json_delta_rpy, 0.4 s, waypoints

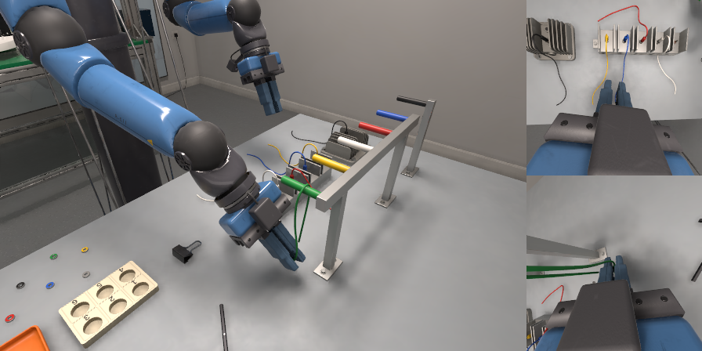R 629 -123 45, 62 17 -77, -9 -95 -29, 8. L 381 152 147, 45 -9 -89, -21 -98 0, 12. Base. Camera 799 -399 424, -52 64 -56, 78 63 -1

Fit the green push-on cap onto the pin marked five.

{"right": {"position": {"x": -86.7, "y": 64.3, "z": 40.4}, "rotation": {"roll": -17.1, "pitch": -6.5, "yaw": 2.7}, "grip": 0.00}, "left": {"position": {"x": -0.8, "y": -0.1, "z": 0.4}, "grip": 0.12}, "base": {"forward": -0.1, "left": -0.1, "turn_left": 0.0}}
